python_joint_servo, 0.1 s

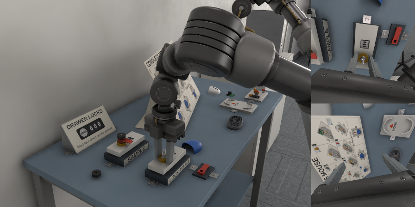R joints 137 42 -99 131 -84 18 -96, 458 -261 243, 38 0 -92, -92 -7 -38, 110. L joints 120 26 -125 106 -63 20 -125, 522 228 60, 0 0 -100, -93 36 0, 31. Torso joints 609. Camera 300 918 538, 31 -86 -40, -94 -33 0
right.servo_j([2.385, 0.728, -1.730, 2.280, -1.461, 0.319, -1.668])
right.gripper.move(0.110)
left.servo_j([2.089, 0.460, -2.189, 1.851, -1.093, 0.341, -2.184])
left.gripper.move(0.031)
torso.move(0.609)

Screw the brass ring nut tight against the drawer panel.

left.servo_j([2.091, 0.460, -2.190, 1.851, -1.093, 0.343, -2.198])
left.gripper.move(0.044)
